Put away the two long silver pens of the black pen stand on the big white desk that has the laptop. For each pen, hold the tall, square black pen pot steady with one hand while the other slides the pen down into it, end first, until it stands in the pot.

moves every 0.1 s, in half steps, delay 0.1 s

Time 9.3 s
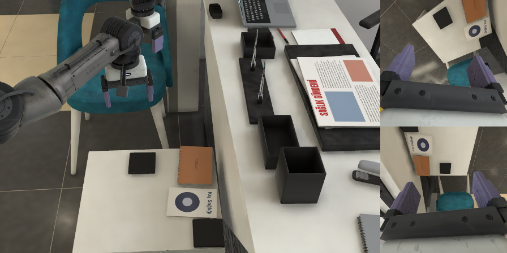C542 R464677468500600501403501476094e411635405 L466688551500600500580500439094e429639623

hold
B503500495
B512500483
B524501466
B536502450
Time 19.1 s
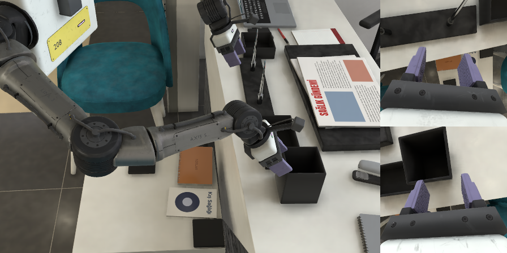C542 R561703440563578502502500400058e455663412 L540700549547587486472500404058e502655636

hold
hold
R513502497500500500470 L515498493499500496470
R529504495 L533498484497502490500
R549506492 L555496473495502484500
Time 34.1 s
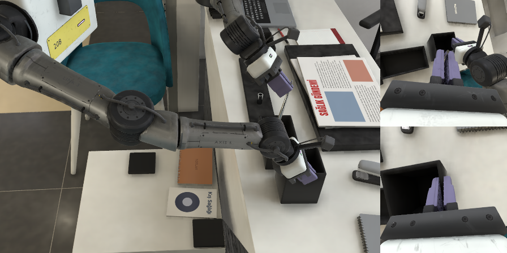C542 R579714437563578502502500400006e469665437 L568670467568561460466478409004e518648563

L571504465496504482500
L549504475499502488500
L523504487498502494500
L508504497
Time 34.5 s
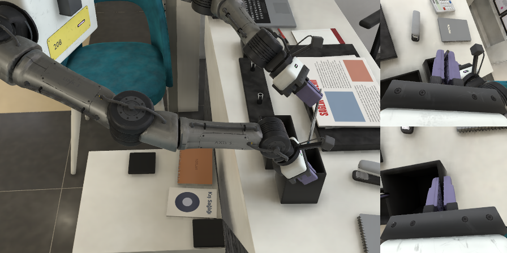C542 R579714437563578502503500400006e469665437 L581670460573553457462480410004e515648555

hold
hold
hold
hold
L500516500
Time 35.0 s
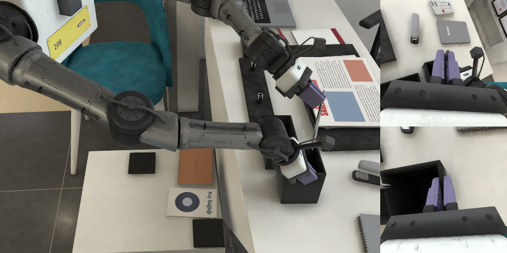C542 R579714437563578502503500400006e469665437 L581671460573552456461480410004e515649555

L502532499
L500556500
L499570498
L500582500e492536493
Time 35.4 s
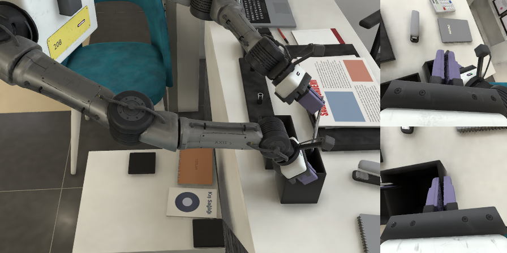C542 R579714437563578502503500400006e469665437 L582679460573552456461480410004e514654554

L500582500500498500500
L500578503
L498570501
L500556500
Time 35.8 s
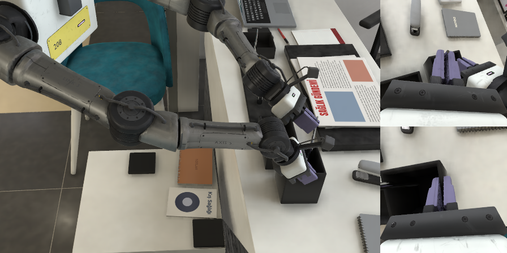C542 R579714437563578502503500400006e469665437 L582695460574552457462480410004e512662552

L500540500
L500530500
L500526500500500500515
L500516500
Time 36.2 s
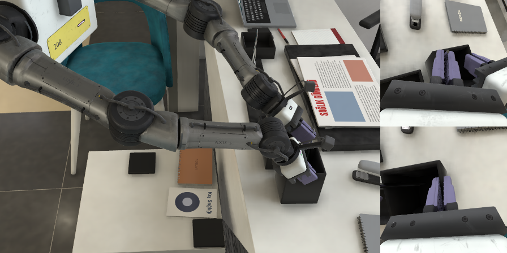C542 R579714437563578502503500400006e469665437 L581703460574552457462480410004e510666551

hold
hold
hold
hold
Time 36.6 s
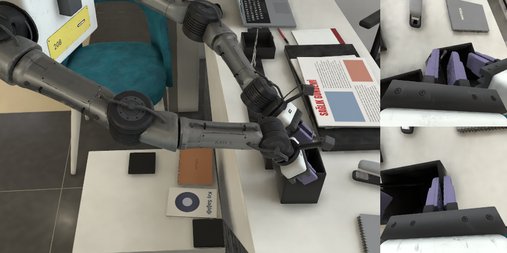C542 R579714437563578502503500400006e469665437 L582705460574552457462480410019e510667551

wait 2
L488490507
L471478518500500500539
L451464531e523488566
L436456542e526484576
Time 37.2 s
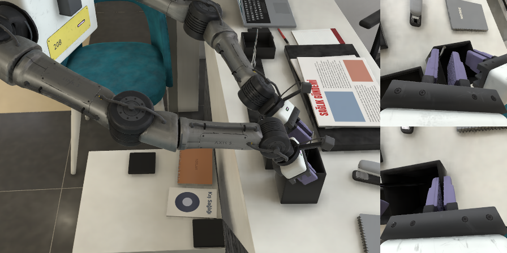C542 R579714437563578502503500400006e469665437 L578702462574552457462480410019e513666558

L430454557e523486588
L432460573502498503500e518488592
L448476593505494509500e514486593
L465492608507490512500e508490595
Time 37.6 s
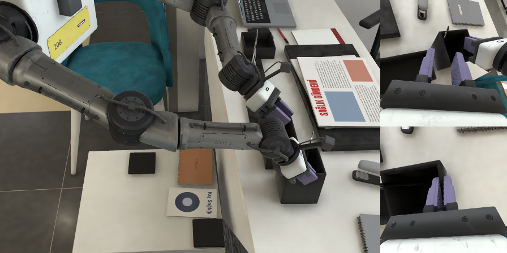C542 R579714437563578502503500400006e469665437 L564693474573553458463480409040e517663577

L477502617508488514500e502492597
L478504618509488515500e498488598
L477504620509488515500e492488597
L477504620510490513500e488484598
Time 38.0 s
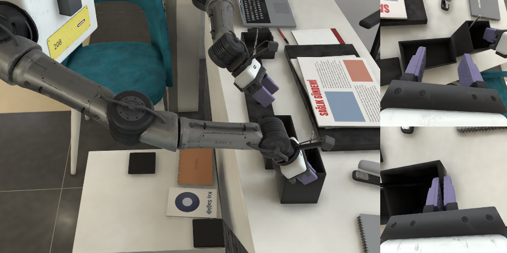C542 R579714437563578502503500400006e469665437 L558693498571562467472482406058e516661597

L475506618510490513500
L477506620510488513500
L477504620508488514500
L477504620509488515500
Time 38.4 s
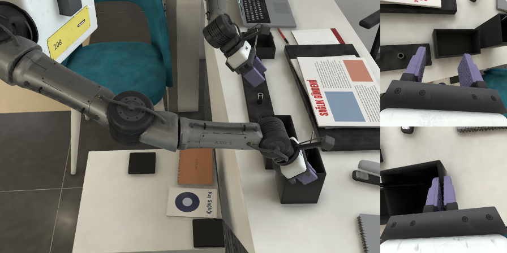C542 R579714437563578502503500400006e469665437 L553694522567570476481486403058e512659616

L475504621509488515500e461476594
L475504618508490514500e456472593
L475504621510490513500e449476591
L475504621510488513500e444476587
